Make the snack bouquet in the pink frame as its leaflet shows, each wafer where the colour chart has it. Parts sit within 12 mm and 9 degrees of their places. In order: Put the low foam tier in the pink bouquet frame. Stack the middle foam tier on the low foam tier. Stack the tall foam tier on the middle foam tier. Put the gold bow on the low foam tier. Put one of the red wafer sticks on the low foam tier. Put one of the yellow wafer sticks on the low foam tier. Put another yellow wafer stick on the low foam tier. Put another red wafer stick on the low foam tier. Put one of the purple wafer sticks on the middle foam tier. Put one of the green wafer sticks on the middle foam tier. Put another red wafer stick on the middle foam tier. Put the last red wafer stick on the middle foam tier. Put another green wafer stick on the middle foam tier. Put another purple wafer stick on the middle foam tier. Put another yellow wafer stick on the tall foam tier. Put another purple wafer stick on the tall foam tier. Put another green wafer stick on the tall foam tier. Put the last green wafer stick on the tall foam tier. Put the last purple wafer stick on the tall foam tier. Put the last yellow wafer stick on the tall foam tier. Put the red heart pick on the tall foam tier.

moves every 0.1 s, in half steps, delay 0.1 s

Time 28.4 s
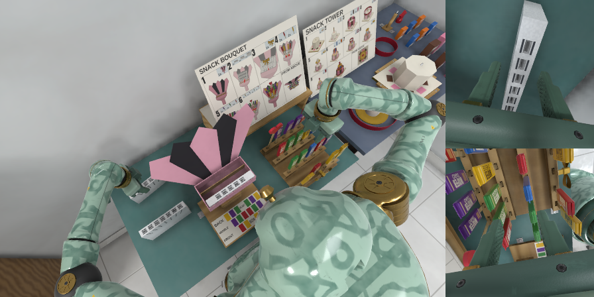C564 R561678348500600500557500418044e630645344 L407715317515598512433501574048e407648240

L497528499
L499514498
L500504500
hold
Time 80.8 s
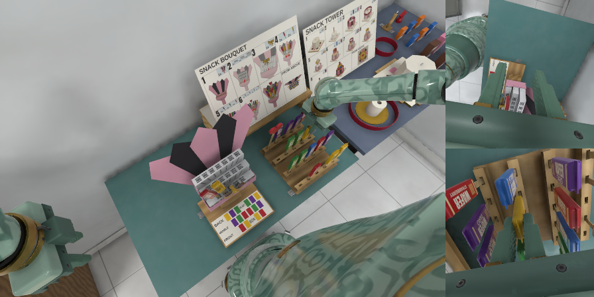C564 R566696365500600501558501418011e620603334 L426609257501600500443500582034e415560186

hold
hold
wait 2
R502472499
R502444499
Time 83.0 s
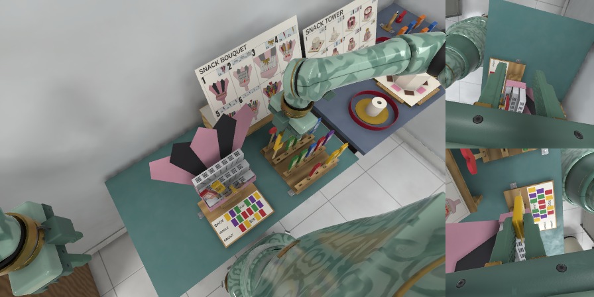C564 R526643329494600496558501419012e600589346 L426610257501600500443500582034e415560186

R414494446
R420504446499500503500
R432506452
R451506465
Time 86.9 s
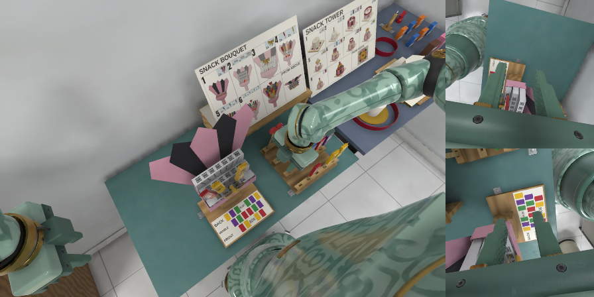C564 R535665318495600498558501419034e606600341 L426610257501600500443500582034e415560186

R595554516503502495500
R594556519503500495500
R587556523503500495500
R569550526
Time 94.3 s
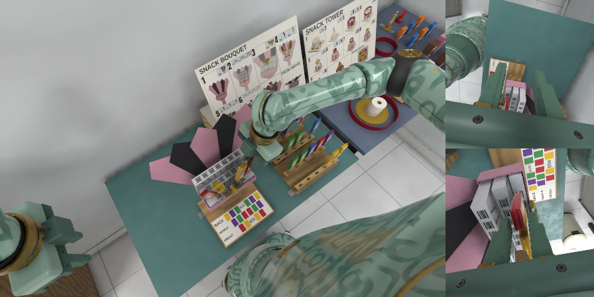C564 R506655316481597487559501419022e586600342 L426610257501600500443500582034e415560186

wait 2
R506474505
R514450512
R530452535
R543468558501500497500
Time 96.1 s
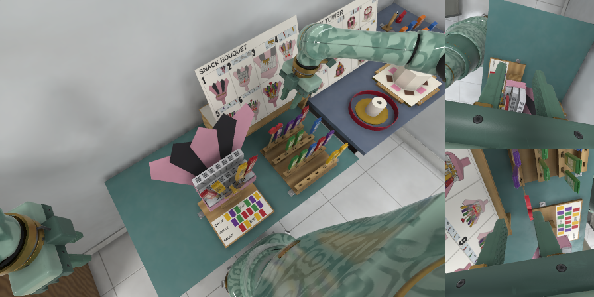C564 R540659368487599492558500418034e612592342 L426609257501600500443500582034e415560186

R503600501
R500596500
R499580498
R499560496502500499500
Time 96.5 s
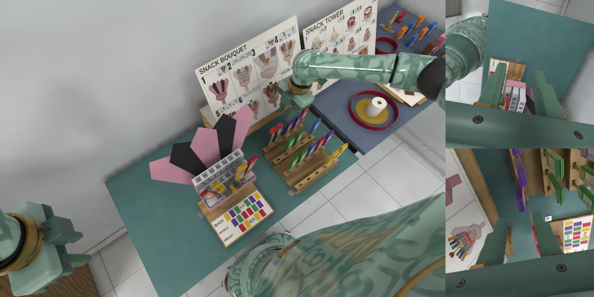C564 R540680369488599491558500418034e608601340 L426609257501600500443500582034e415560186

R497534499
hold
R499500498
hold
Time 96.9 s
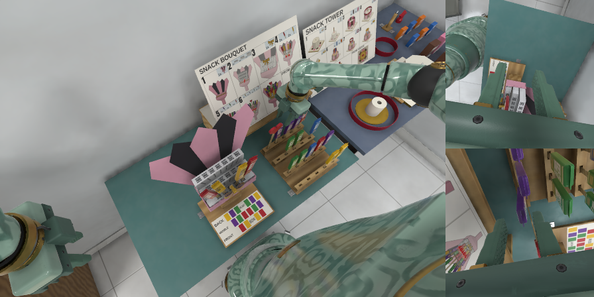C564 R540686369488599492558501418034e605605338 L426609257501600500443500582034e415560186

hold
hold
R496514495500500500497
R491528492502500499496
R491536490
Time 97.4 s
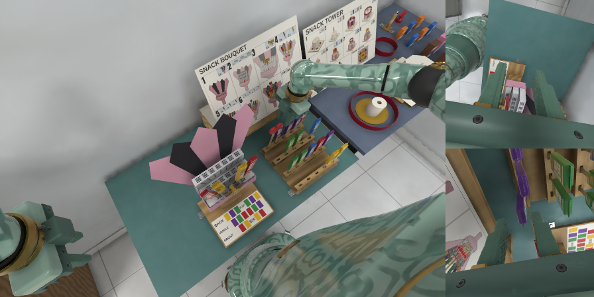C564 R540686369488599492558501418032e605606338 L426609257501600500443500582034e415560186

R493536490500502500497
R498532488
R503522489500500500497
R503512495
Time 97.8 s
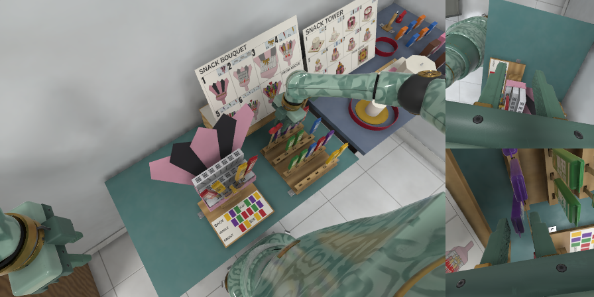C564 R538694367488599492557500418027e601610336 L426610257501600500443500582034e415560186

R501504497502500499497
hold
R500498500500500500497
hold
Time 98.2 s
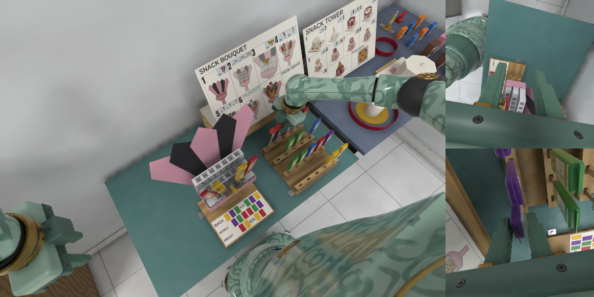C564 R539697366488599493557501418021e601611336 L426609257501600500443500582034e415560186

R500498500500500500497
hold
R502500499500500500497
hold
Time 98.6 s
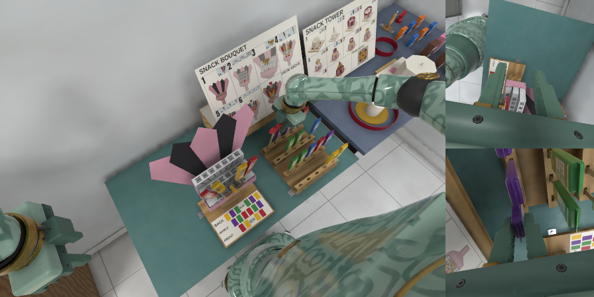C564 R539696366489599493557501418015e601611336 L426610257501600500443500582034e415560186

R500500500500500500497
hold
hold
hold
R500472500501500502500
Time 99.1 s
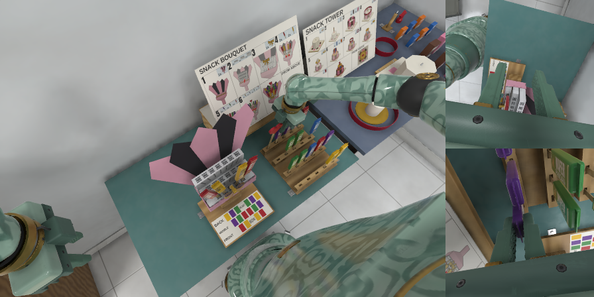C564 R539696366489599493557501418011e601611336 L426610257501600500443500582034e415560186

R498442501
R490418509
R480408517
R464406518498498501500
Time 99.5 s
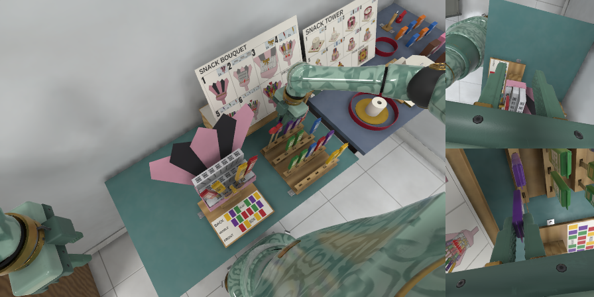C564 R537683367488599493557502418011e605606338 L426609257501600500443500582034e415560186

R447410511
R439414488498500501500
R439418467
R440418456
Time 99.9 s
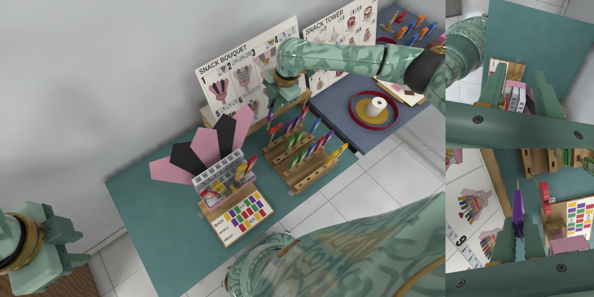C564 R526664367487599492558501418011e600599342 L426610257501600500443500582034e415560186

R447420452e471462515
R460420441499500498500
R476420432501500496500
R495422426503500495500
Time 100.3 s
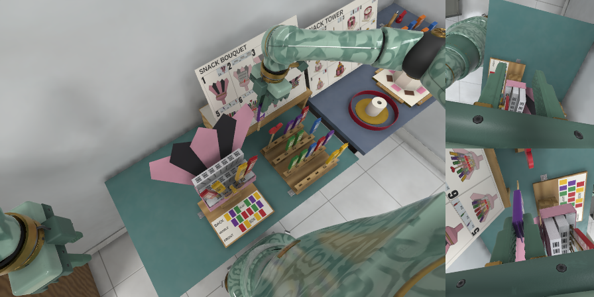C564 R516646355488599493557501418011e594591346 L426610257501600500443500582034e415560186

R507426422502500493500
R503434417503500491500
R490442415503500491500
R464464419503498491500
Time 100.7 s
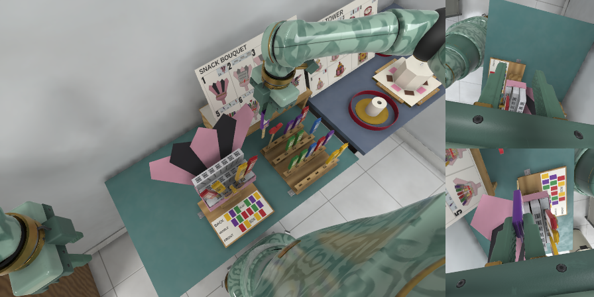C564 R516631338493600497557501418011e593581348 L426609257501600500443500582034e415560186

R438488423505498490500
R421504430505500490500
R415512437504500492500
R414514439505500494500
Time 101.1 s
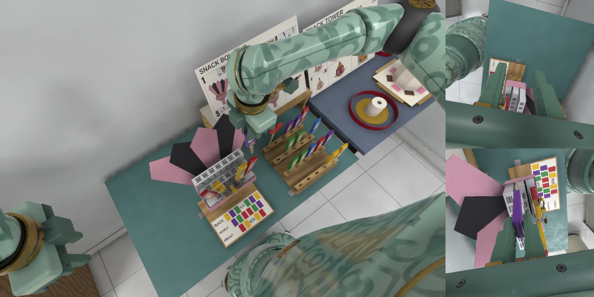C564 R502628322501600501558501418011e573574347 L426610257501600500443500582034e415560186

R414516441506500494500
R414516439506500492500
R414516439504500492500
R414516441505500494500e404512428
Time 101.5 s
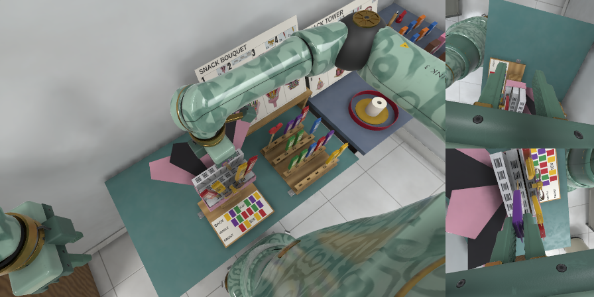C564 R486632310506600505558500418011e548573337 L426609257501600500443500582034e415560186

R419514444505500496500
R432512452505500496500
R449510464503500497500 L502498499
R473506481
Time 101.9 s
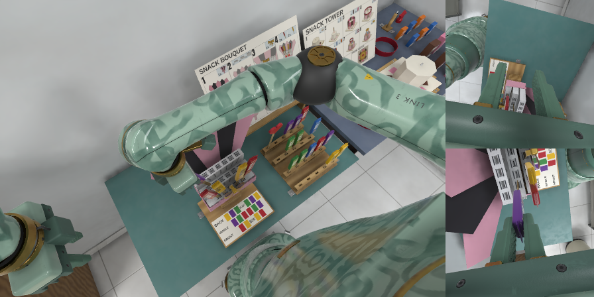C564 R468635298512599509557500418011e529575320 L426610257501600500443500582034e415560186

R492502496
hold
hold
hold
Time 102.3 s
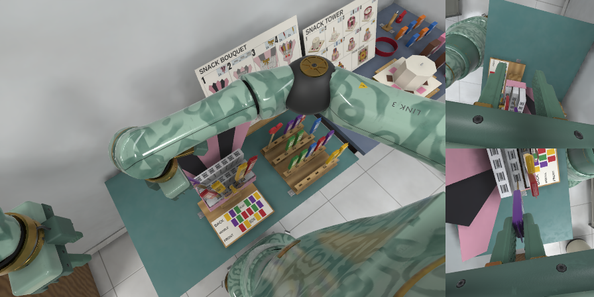C564 R465635296512599509557501418011e526575316 L426609257501600500443500582034e415560186

hold
R503508501502498499500
R508516504503496497500
R508520504
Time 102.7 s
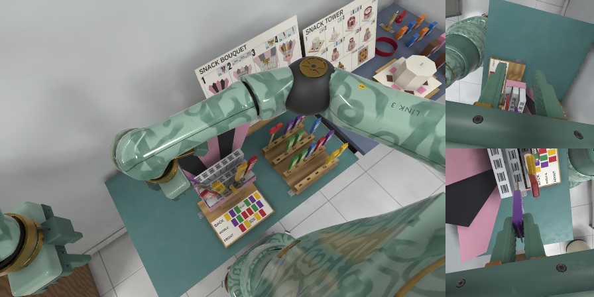C564 R465637296512599510558501419011e526576316 L426609257501600500443500582034e415560186

R508524504
R510530505
R511532507
R508532506
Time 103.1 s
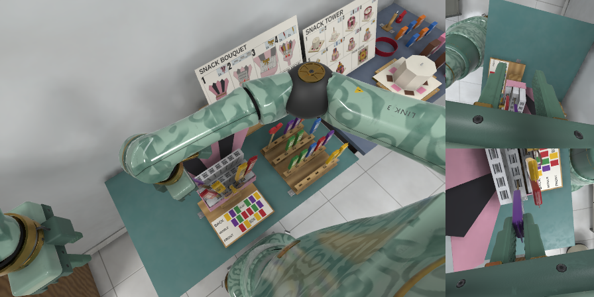C564 R467643297513599511559501419011e527579317 L426609257501600500443500582034e415560186

R508526504
R505514503
hold
hold
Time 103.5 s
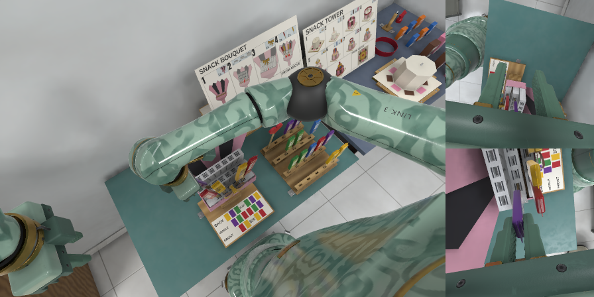C564 R468647298513599511559501419011e528583317 L426609257501600500443500582034e415560186

hold
hold
R500500500500500500511
hold
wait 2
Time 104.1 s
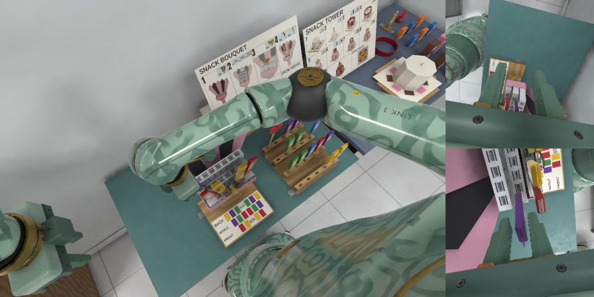C564 R468647298513599511559501419022e528583317 L426609257501600500443500582034e415560186

hold
hold
hold
R499468496
R501442497
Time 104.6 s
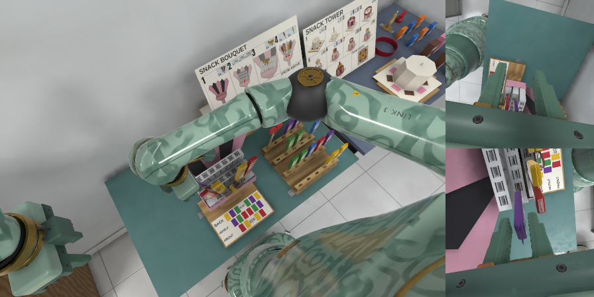C564 R468647298513599511559501419022e528583317 L426609257501600500443500582034e415560186

R533450517499500503500
R569472539
R590490553497500503500
R595500556497500503512
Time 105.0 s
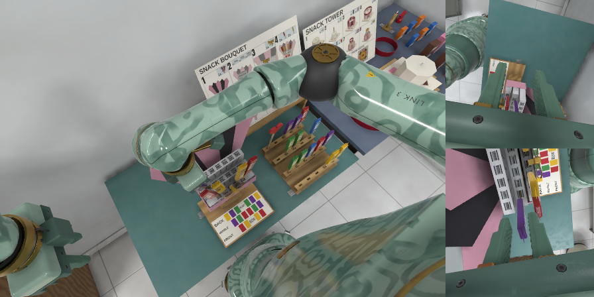C564 R475638302512599510559502419022e535576326 L426610257501600501443500582034e415560186

R597504555496502501500e598510565
R597506553496502501500
R597508553497500503500
R598510553497500503500
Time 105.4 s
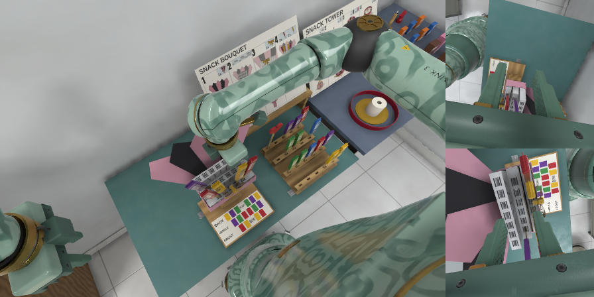C564 R495638314509599508558501419034e556577341 L426609257501600501443500582034e415560186

R598518551496500501500
R597528547497500503500
R594546538497500503500
R586560527497502503500
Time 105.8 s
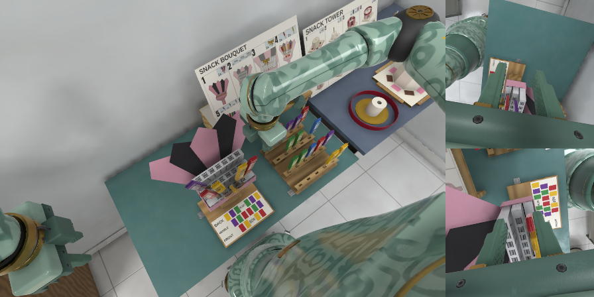C564 R516642325505600505558501419034e581580347 L426609257501600500443500582034e415560186

R577572518497502505500
R571580511495500506500
R565586507495500506500
R561588506497500505500
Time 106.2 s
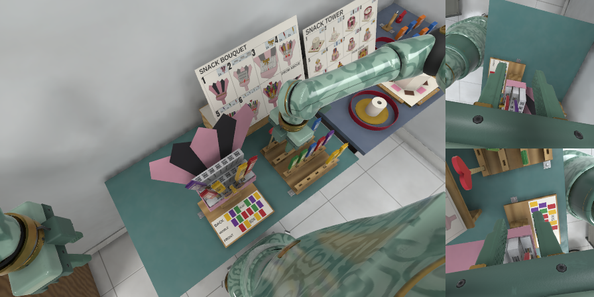C564 R533658330501600502558501418034e602590345 L426609257501600500443500582034e415560186

R556590510
R550590512499500503500
R538580513
R527560512
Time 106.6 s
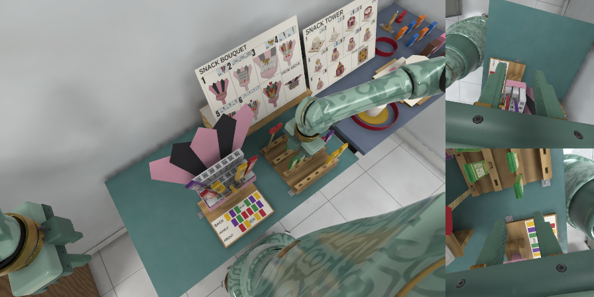C564 R544675332499600500558501418034e613598339 L426609257501600501443500582034e415560186

R513532507
hold
R500498500
hold
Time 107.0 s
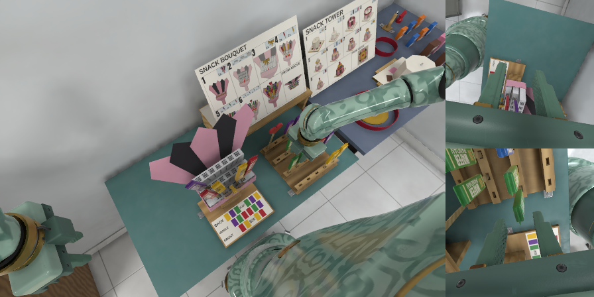C564 R548686334499600500558501418034e615601338 L426609257501600500443500582034e415560186

hold
R500500500
R498508501500502500497
R497520499
R497532499499500503500
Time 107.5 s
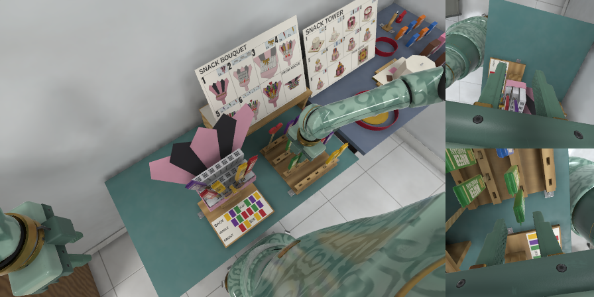C564 R548687334499600500557501418031e615601337 L426609257501600500443500582034e415560186

R497538499499500503497
R501534497
R505526494502500499497
R504516492
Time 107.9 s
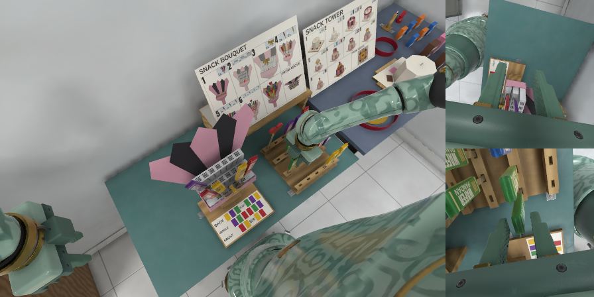C564 R548695334498600499557501418025e613605336 L426609257501600500443500582034e415560186

R503506495500500500497
hold
R500500500500500500497
hold
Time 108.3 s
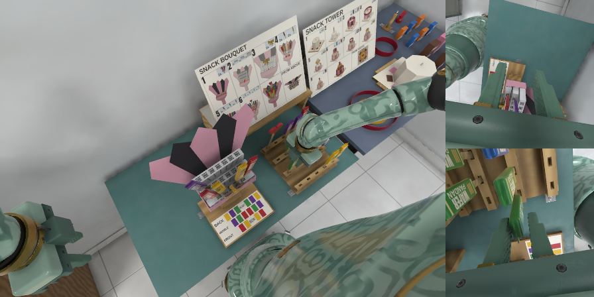C564 R549697333498600500557501418022e613606336 L426609257501600500443500582034e415560186

R500498500500500500497
R500498500
R500500500500500500497
hold
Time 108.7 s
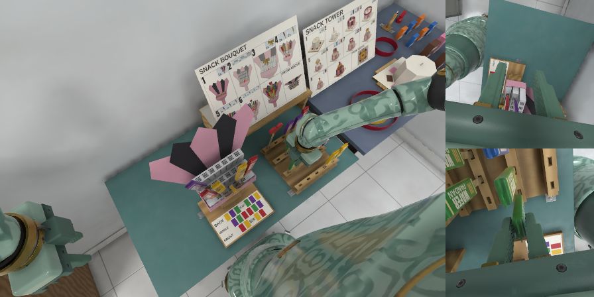C564 R548697333498600500557501418016e613606336 L426609257501600500443500582034e415560186

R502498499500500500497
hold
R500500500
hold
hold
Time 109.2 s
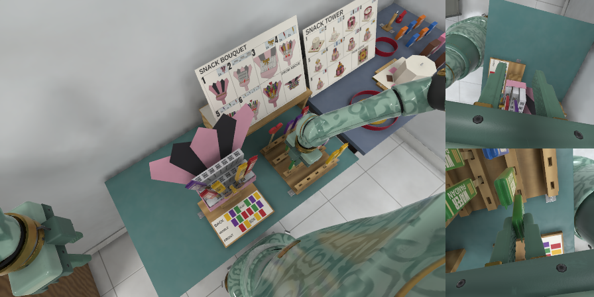C564 R549697333498600500557501418012e613606336 L426609257501600500443500582034e415560186

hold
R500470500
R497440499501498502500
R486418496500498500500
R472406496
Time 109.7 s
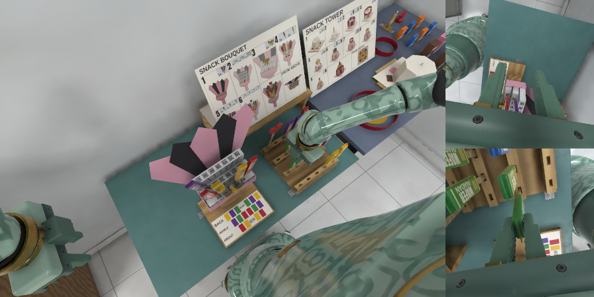C564 R548690333497600500557501418012e615603337 L426609257501600500443500582034e415560186

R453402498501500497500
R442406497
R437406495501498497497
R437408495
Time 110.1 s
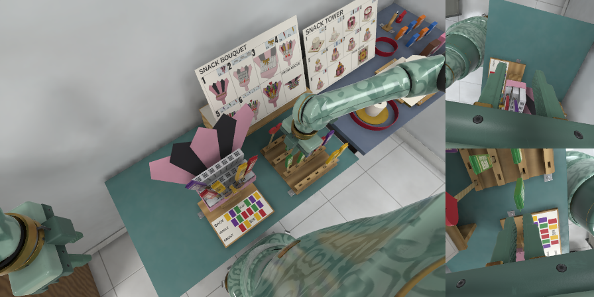C564 R539670332498600501558502418010e610596341 L426609257501600500443500582034e415560186

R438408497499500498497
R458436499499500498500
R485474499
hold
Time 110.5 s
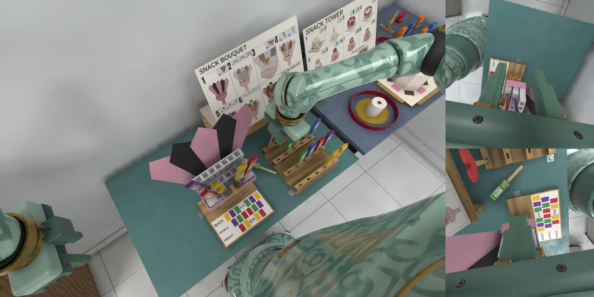C564 R527652332500600501558501419000e598588346 L426609257501600500443500582034e415560186

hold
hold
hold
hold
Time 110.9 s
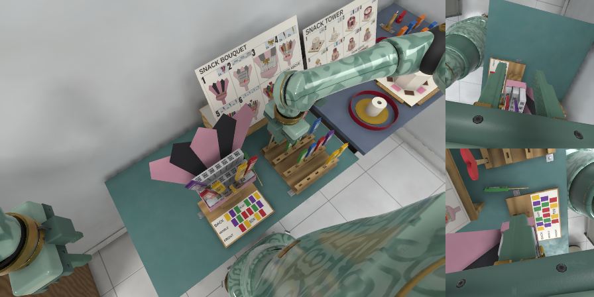C564 R527651331500600501558501419000e598588346 L426609257501600500443500582034e415560186

hold
hold
R500510500498510501528
R496522501497522503500
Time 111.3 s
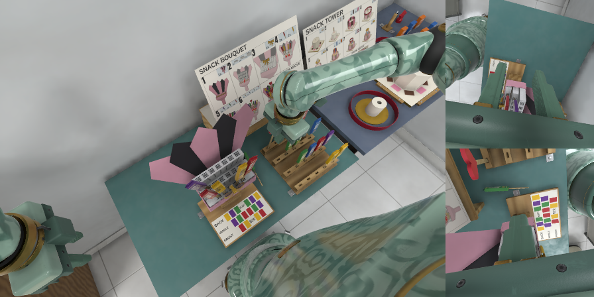C564 R527652332500600501558501418001e598588346 L426609257501600500443500582034e415560186

R496532501495530504500
R497536503493534504500
R496538501491536505500
R494538502494536506500
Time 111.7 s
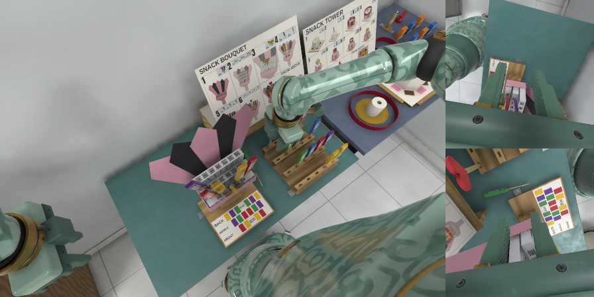C564 R526658332497600497540499408028e599591345 L426609257501600500443500582034e415560186

R495538504494536506500
R495538504494538506500
R495540504494538508500
R495540504496538508500
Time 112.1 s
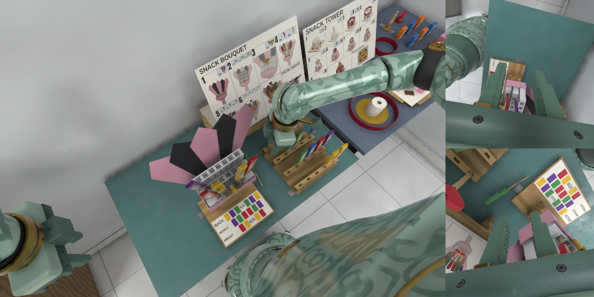C564 R525668333490599493510494401028e600596343 L426609257501600500443500582034e415560186

R495538504496536508500
R493538504497536509500
R493538504497538509500
R493538504497538509500
